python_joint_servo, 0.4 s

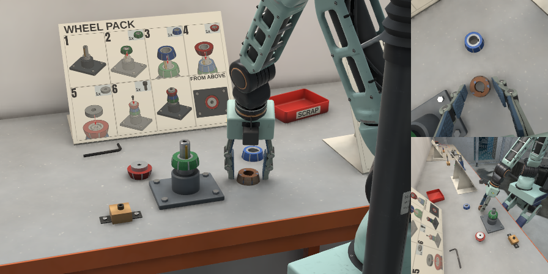R joints -40 20 -36 128 -3 20 40, 479 4 29, 30 -18 -94, -51 -86 0, 62. Torso joints 305. Camera -646 710 734, 80 -43 -43, -47 -88 -1
arm.servo_j([-0.705, 0.347, -0.628, 2.230, -0.045, 0.341, 0.704])
arm.gripper.move(0.062)
torso.move(0.305)

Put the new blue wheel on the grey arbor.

arm.servo_j([-0.547, 0.232, -0.534, 2.189, -0.026, 0.417, 0.397])
arm.gripper.move(0.072)
